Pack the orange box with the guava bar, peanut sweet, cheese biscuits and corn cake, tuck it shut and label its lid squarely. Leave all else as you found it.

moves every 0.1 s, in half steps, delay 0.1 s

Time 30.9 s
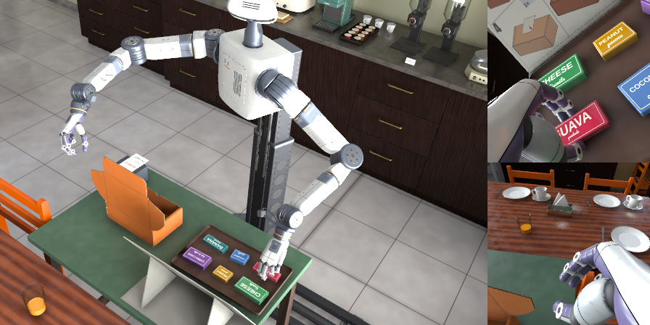C538 R367794633536585461426500433026t515526625i524567625m506567625r490540566l479539560e404744742 L544855549500600500552500586032t515477624i524431625m507430625r490460563l479461557e615781624

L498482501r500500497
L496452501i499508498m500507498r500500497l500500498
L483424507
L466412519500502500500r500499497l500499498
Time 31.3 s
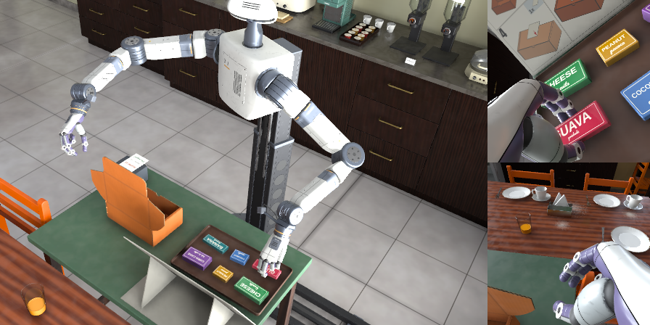C538 R367794633536585461426500433026t515526625i524567625m506567625r490540566l479539560e404744742 L544849549500600500552500586031t515477624i523431626m506431625r491460560l479461554e616780624

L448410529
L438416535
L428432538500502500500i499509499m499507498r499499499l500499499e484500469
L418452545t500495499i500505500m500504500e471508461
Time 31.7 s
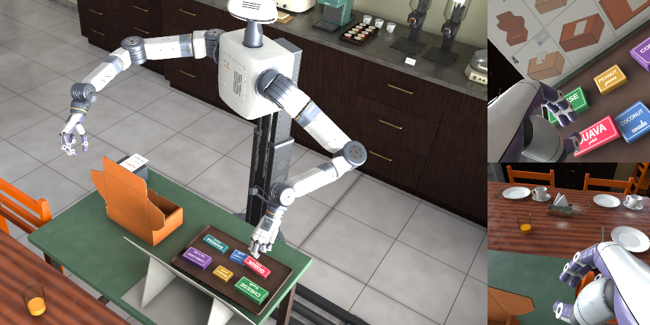C538 R367794633536585461426500433026t515526625i524567625m506567625r490540566l479539560e404744742 L533832555500600499552501585012t516464622i523438624m506437623r491459557l479460552e616778622

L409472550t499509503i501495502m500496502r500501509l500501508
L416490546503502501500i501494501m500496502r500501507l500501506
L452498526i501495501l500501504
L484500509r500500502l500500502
